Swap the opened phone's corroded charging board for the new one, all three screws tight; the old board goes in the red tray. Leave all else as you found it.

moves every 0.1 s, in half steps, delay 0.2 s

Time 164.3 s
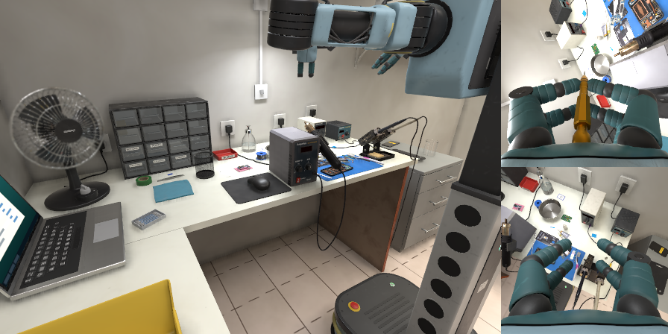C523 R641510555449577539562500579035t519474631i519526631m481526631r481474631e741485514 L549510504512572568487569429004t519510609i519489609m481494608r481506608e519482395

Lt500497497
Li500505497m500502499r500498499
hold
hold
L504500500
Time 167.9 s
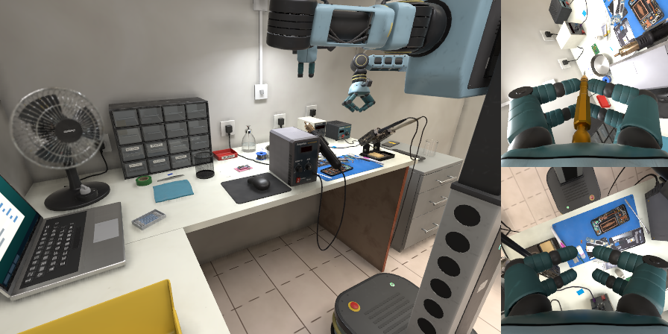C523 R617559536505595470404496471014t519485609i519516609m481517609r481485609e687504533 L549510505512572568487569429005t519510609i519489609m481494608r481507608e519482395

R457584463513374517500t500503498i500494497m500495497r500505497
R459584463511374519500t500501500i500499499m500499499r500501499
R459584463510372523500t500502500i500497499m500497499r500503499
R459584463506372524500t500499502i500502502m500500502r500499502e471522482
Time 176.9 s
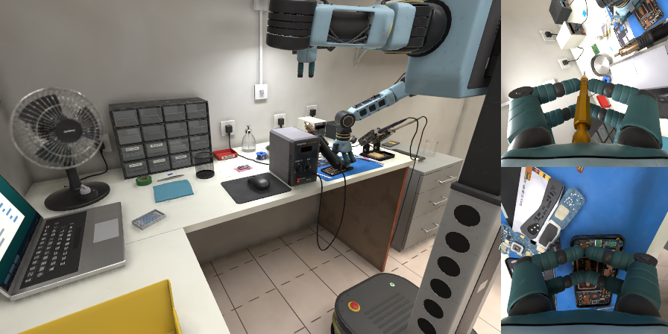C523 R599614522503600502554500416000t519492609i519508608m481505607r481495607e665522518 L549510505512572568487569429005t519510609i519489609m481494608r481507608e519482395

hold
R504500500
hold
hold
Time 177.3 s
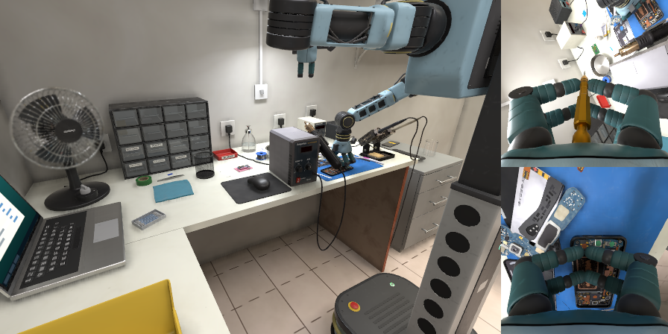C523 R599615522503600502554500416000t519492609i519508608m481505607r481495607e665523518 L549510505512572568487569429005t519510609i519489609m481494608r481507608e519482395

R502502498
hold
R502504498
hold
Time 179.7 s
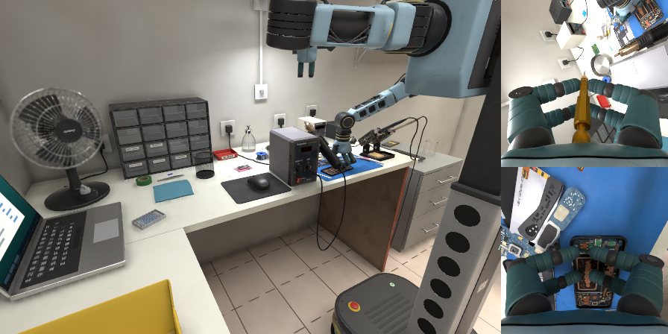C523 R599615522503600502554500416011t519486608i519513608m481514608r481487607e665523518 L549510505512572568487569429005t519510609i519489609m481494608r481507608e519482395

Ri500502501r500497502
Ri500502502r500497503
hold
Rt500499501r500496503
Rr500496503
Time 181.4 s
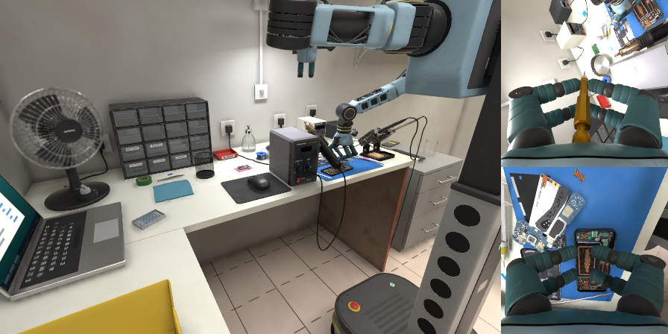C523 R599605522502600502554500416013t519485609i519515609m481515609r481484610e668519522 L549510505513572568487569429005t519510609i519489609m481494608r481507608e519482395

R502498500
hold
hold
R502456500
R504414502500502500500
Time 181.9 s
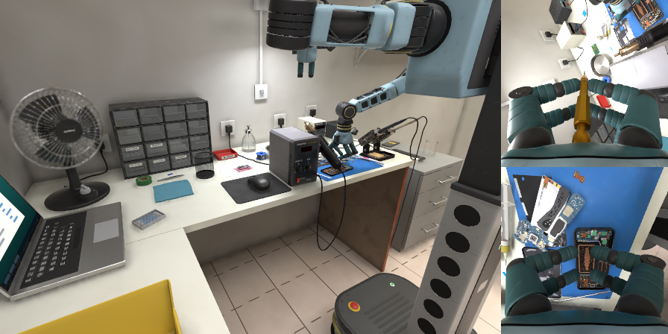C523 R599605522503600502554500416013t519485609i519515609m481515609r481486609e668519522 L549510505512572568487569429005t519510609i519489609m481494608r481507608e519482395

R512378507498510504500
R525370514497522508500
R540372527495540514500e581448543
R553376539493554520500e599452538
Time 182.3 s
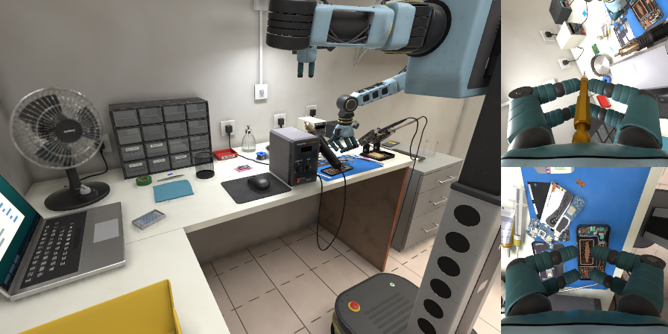C523 R600592522502600502552501415013t519485609i519515609m481515609r481486609e673513528 L549510505513572568487569429005t519510609i519489609m481494608r481507608e519482395

R561380544491564523500e616452531
R567382548492568525500
R569384548494570526500
R569384548496572526500
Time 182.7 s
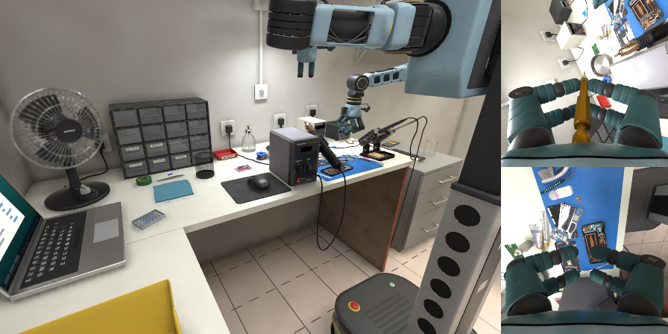C523 R606575527492600500530503405013t519485609i519515609m481515609r481486609e686507532 L549510505513572568487569429005t519510609i519489609m481494608r481507608e519482395

R567386548500572528500
R567386548502572528500
R567386548506572528500
R567386546508572526500
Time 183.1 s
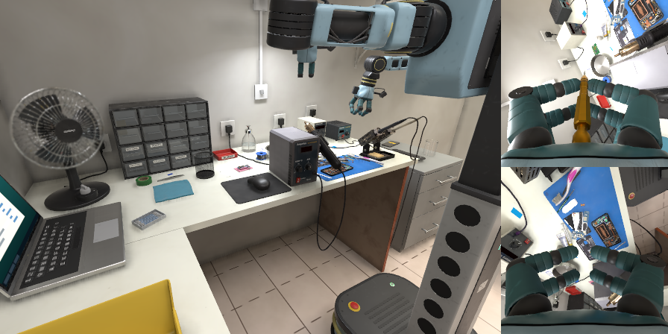C523 R617554536476597505487502401013t519485609i519515609m481515609r481486609e709499532 L549510505513572568487569429005t519510609i519489609m481494608r481507608e519482395

R567386546510572525500
R565386546512572523500
R565384546516572523500
R565384546517572521500
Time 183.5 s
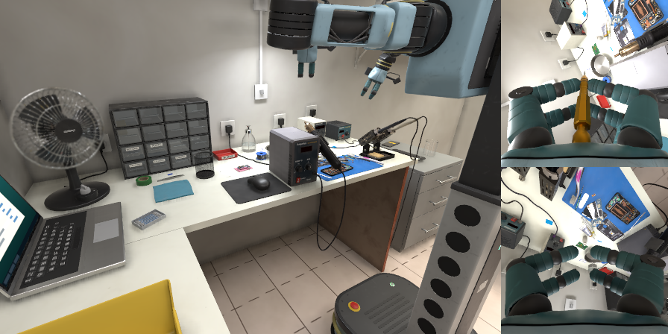C523 R627536544467592521450502414013t519485609i519515609m481515609r481486609e723493528 L550510505513572568487569429005t519510609i519489609m481494608r481507608e519482395

R565384546519572519500
R561392542519570519500e525462486
R544420531515552513500e514472493
hold
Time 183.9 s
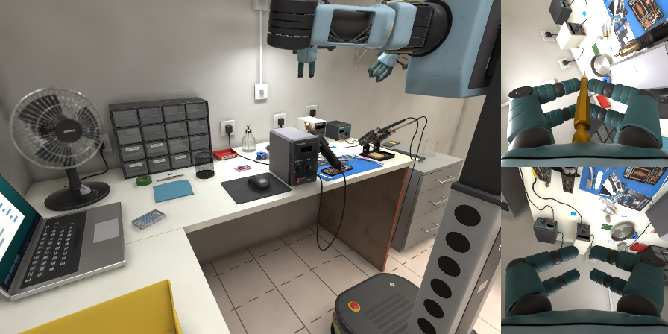C523 R637518552469586542421501439013t519485609i519515609m481515609r481486609e729487524 L550510505513572568487569429005t519510609i519489609m481494608r481507608e519482395

R510482505
hold
hold
R502498498
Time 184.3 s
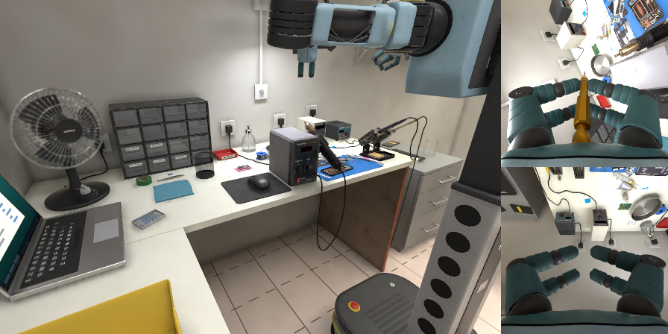C523 R642511555474582551411500454013t519485609i519515609m481515609r481486609e730485524 L550510505512572568487569429005t519510609i519489609m481494608r481507608e519482395

hold
hold
R500498498
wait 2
R502498498
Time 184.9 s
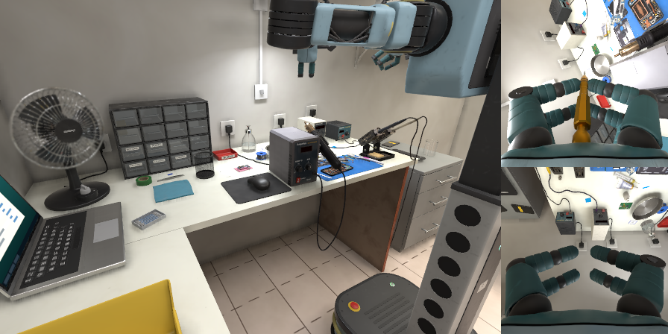C523 R642510555474582551411500454013t519485609i519515609m481515609r481486609e730485524 L550510505512572568487569429005t519510609i519489609m481494608r481507608e519482395

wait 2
L537522508482504505500
L569546518467508510500
L598568526453512513500
L608578531447512515500
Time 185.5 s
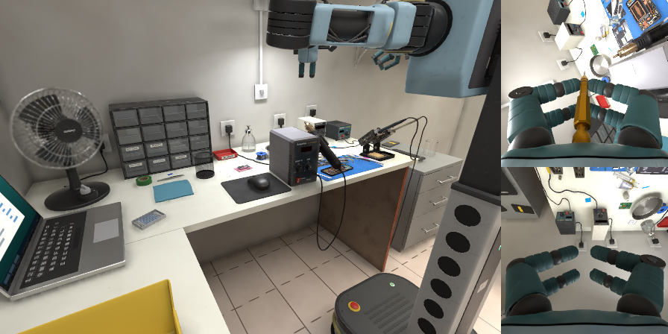C523 R642510555474582551411500454013t519485609i519515609m481515609r481486609e730485524 L553513505512577563485564425005t519510609i519489609m481494608r481507608e518482401

L608584529449512515500
L606588525453510513500
L598594522459510513500e540506650
L592600520463510510500e549514639
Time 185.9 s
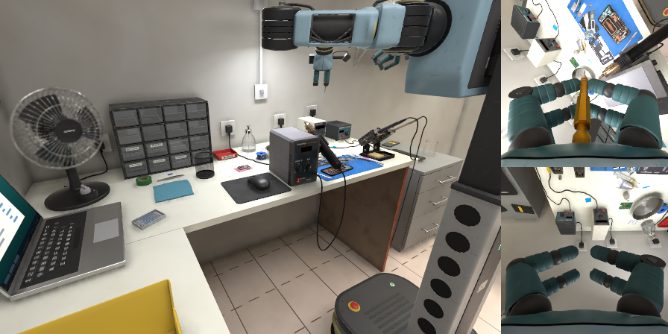C523 R642510555474582551411500454013t519485609i519515609m481515609r481486609e730485524 L570527510509592538475539411005t519510609i519489609m481494608r481506608e518482429

L587606518465510510500
L583608519467508510500
L581610519470508508500
L575608517472506508500
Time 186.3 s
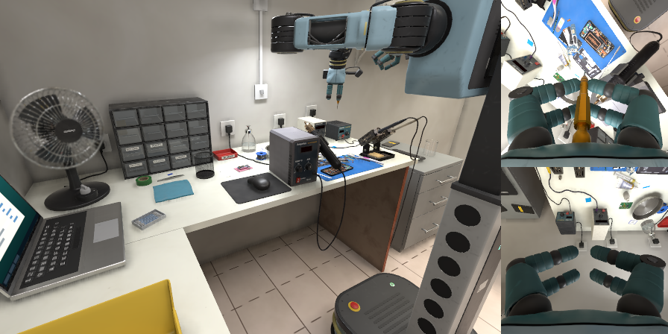C523 R642510555474582551411500454013t519485609i519515609m481515609r481486609e730485524 L584543513504598517469518407005t519510609i519489609m481494608r481507608e527485450

L567608514478506505500
L555608510482504505500
L543606507490504503500
L530604506494502500500
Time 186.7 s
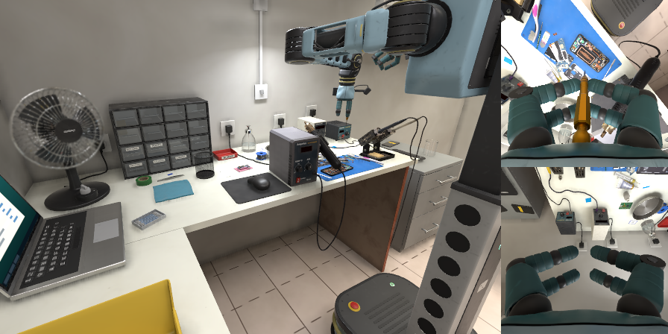C523 R642510555474582551411500454013t519485609i519515609m481515609r481486609e730485524 L594558516501600504466504406005t519510609i519489609m481494608r481507608e536490462

L520602503
L514600501
L512602501
L512600501
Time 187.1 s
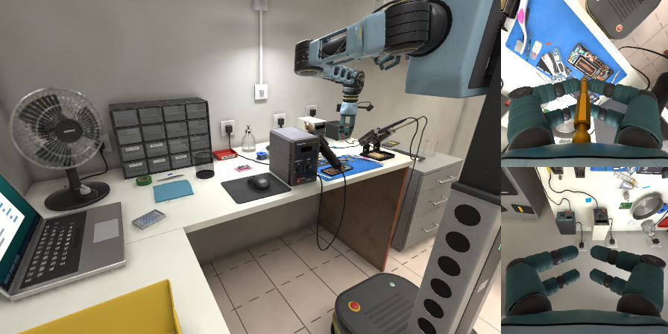C523 R642510555474582551411500454013t519485609i519515609m481515609r481486609e730485524 L600577517500600499465499407005t519510609i519489609m481494608r481506608e546501468

L512600501
L512596499
L506570500
hold
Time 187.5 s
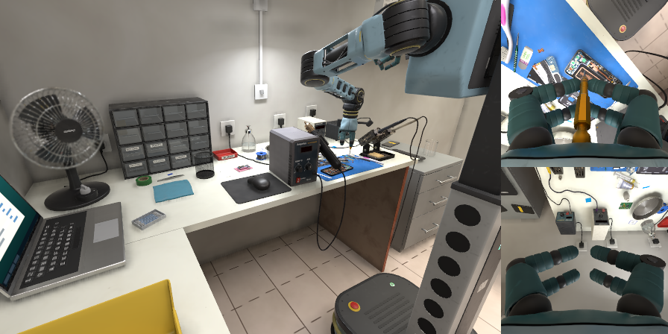C523 R642510555474582551411500454013t519485609i519515609m481515609r481486609e730485524 L602591517500600499465499407005t519510609i519489609m481494608r481507608e550507468

hold
hold
hold
L500500498
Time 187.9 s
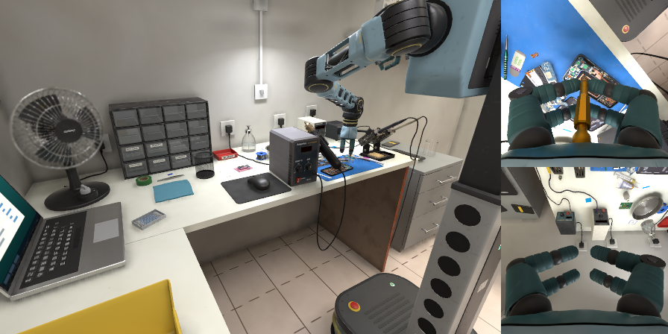C523 R642510555474582551411500454013t519485609i519515609m481515609r481486609e730485524 L603598518500600499464499407005t519510609i519489609m481494608r481507608e553511468

L500504498t500497498i500506495r500497498
L500514498m500503498
L498522500
L498528502i500506496
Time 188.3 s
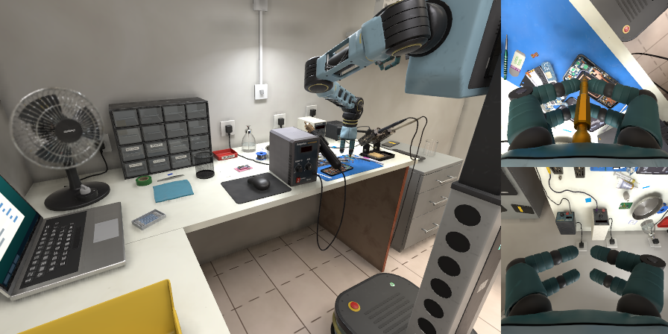C523 R642510555474582551411500454013t519485609i519515609m481515609r481486609e730485524 L603599518500600500465500407005t519510609i519489609m481494608r481506608e553511468

L493524514
L490516531
L485506547
L482500557
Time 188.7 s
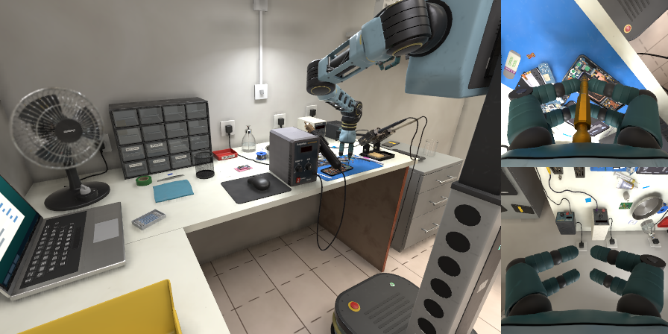C523 R642510555474582551411500454013t519485609i519515609m481515609r481486609e730485524 L602603519500600499465500406005t519510609i519489609m481494608r481506608e555513468

L483500553
L488506537
L493508520
hold
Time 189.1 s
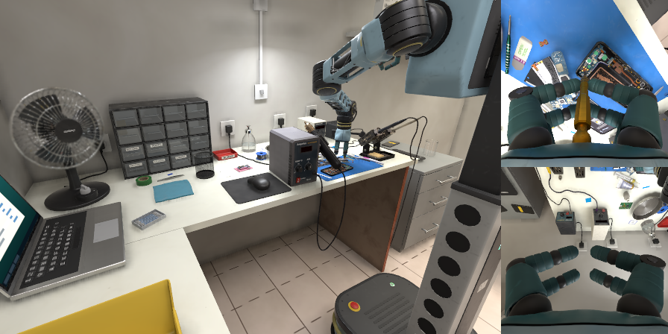C523 R642510555474582551411500454013t519485609i519515609m481515609r481486609e730485524 L599604528500600499465499406005t519510609i519489609m481494608r481506608e562514471

hold
hold
hold
hold
hold
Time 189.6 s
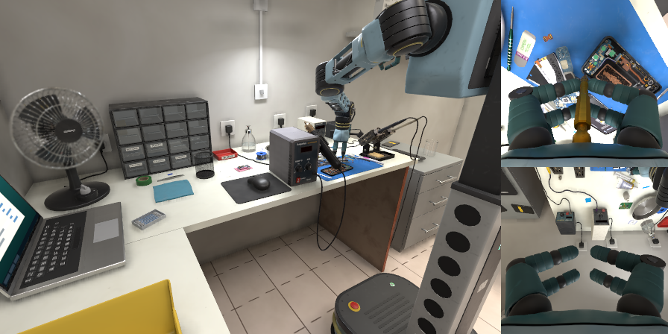C523 R642510555474582551411500454013t519485609i519515609m481515609r481486609e730485524 L599604530500600500465500407005t519510609i519489609m481494608r481506608e563515471

hold
L498498496
hold
hold
L498498498
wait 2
L500500496
L500502496
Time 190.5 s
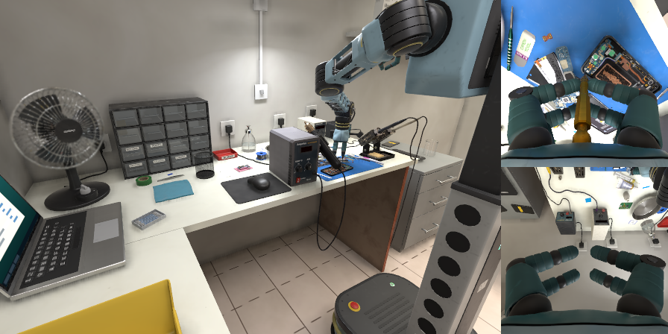C523 R642510555474582551411500454013t519485609i519515609m481515609r481486609e730485524 L599604530500600500465500406005t519510609i519489609m481494608r481506608e563514471

hold
L500500496
hold
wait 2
L500502498
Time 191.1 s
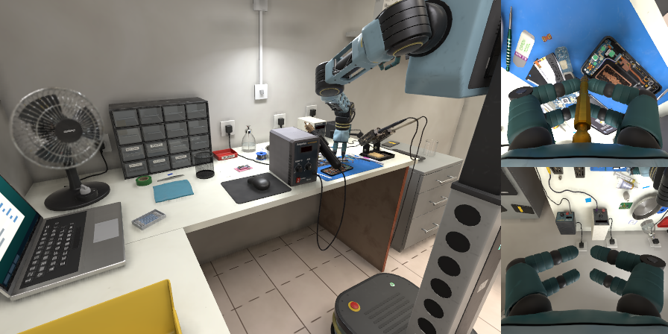C523 R642510555474582551411500454013t519485609i519515609m481515609r481486609e730485524 L599605529500600500464500407005t519510609i519489609m481494608r481506608e563515471

L500506496
hold
hold
hold
hold
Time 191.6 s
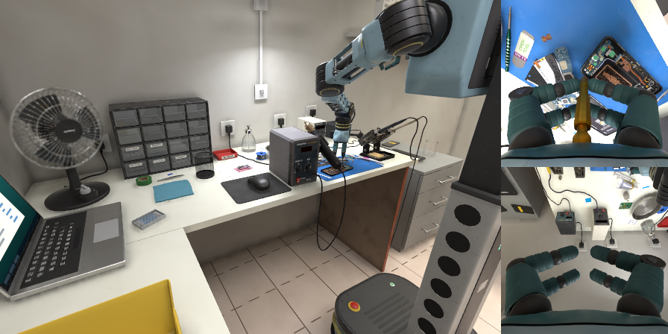C523 R642510555474582551411500454013t519485609i519515609m481515609r481486609e730485524 L599605529500600500465500406005t519510609i519489609m481494608r481506608e563515471

hold
hold
hold
L499502490500454500500t500495497i500508495m500505497r500495497
